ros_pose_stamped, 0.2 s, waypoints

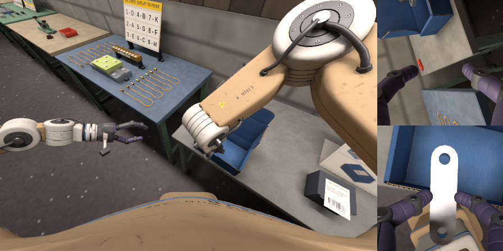R 330 -93 916, 32 -19 -93, -48 -88 1, 25, tips 0 -17 144, 0 25 145. L 363 193 977, 30 -82 -49, -17 46 -87, 53, tips 0 35 146, 0 -35 147. Base. Head 0 54. Camera 91 3 1412, 58 0 -81, 0 -100 0
right_pose: {position: {x: 0.3304, y: -0.0928, z: 0.9159}, orientation: {x: 0.952, y: -0.241, z: 0.182, w: 0.053}}
right_gripper: {position: 0.0250}
right_thumb: {thumb_x: 0.0000, thumb_y: -0.0170, thumb_z: 0.1445}
right_index: {index_x: 0.0000, index_y: 0.0246, index_z: 0.1451}
left_pose: {position: {x: 0.3629, y: 0.1935, z: 0.9765}, orientation: {x: -0.151, y: 0.851, z: -0.495, w: 0.088}}
left_gripper: {position: 0.0535}
left_thumb: {thumb_x: 0.0000, thumb_y: 0.0354, thumb_z: 0.1458}
left_index: {index_x: 0.0000, index_y: -0.0347, index_z: 0.1467}
base: {forward: 0.0000, left: 0.0000, turn_left: 0.000}
head: {pan: -0.001, tilt: 0.948}

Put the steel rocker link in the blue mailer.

right_pose: {position: {x: 0.3404, y: -0.0848, z: 0.9179}, orientation: {x: 0.955, y: -0.227, z: 0.184, w: 0.046}}
right_gripper: {position: 0.0103}
right_thumb: {thumb_x: 0.0000, thumb_y: 0.0103, thumb_z: 0.1298}
right_index: {index_x: 0.0000, index_y: -0.0155, index_z: 0.1241}
left_pose: {position: {x: 0.3629, y: 0.1927, z: 0.9763}, orientation: {x: -0.155, y: 0.850, z: -0.495, w: 0.091}}
left_gripper: {position: 0.0543}
left_thumb: {thumb_x: 0.0000, thumb_y: 0.0358, thumb_z: 0.1458}
head: {pan: -0.013, tilt: 0.943}
